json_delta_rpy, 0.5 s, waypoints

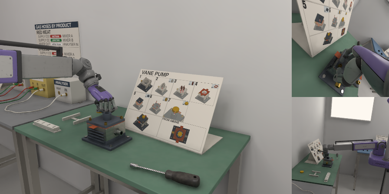R 723 162 912, -1 1 -100, 28 -96 -1, 6, tips 17 30 104, 19 65 105, 7 36 85, -9 31 76, -18 31 68. Base. Camera 192 -652 1235, 67 70 -25, 72 -69 -1

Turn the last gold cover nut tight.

{"arm": {"position": {"x": 2.4, "y": -2.7, "z": 0.0}, "rotation": {"roll": 0.1, "pitch": 0.0, "yaw": 69.9}, "grip": 0.04, "thumb": {"thumb_x": 0.2, "thumb_y": 1.3, "thumb_z": 0.0}, "index": {"index_x": -0.6, "index_y": -0.3, "index_z": 0.0}, "middle": {"middle_x": -1.0, "middle_y": 0.6, "middle_z": 1.6}, "ring": {"ring_x": 0.1, "ring_y": 0.1, "ring_z": 2.3}, "little": {"little_x": 0.2, "little_y": 1.3, "little_z": 2.8}}}
